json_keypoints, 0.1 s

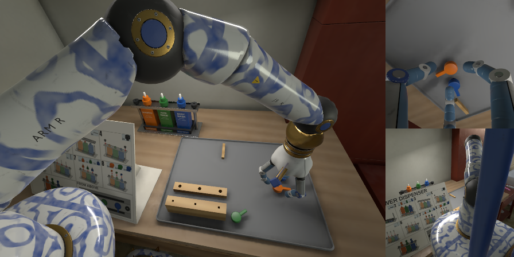R 381 -481 55, 0 0 -100, 89 45 0, 52, tips 0 -34 147, 30 17 146, -30 17 147. Base. Camera 77 -324 538, 71 21 -68, 20 -98 -9
{"arm": {"points": [381.2, -480.7, 175.0, 348.8, -496.9, 55.1, 413.1, -464.5, 54.9], "thumb": [0.0, -33.9, 146.5], "index": [29.5, 16.7, 146.2], "middle": [-29.6, 17.0, 146.7]}, "base": [0.0, 0.0, 0.000]}

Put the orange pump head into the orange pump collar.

{"arm": {"points": [382.5, -480.0, 160.7, 353.9, -494.4, 40.8, 410.3, -465.4, 40.7], "thumb": [0.0, -28.9, 146.5], "index": [25.5, 14.8, 146.2], "middle": [-24.6, 14.0, 146.7]}, "base": [-0.1, 0.1, 0.000]}
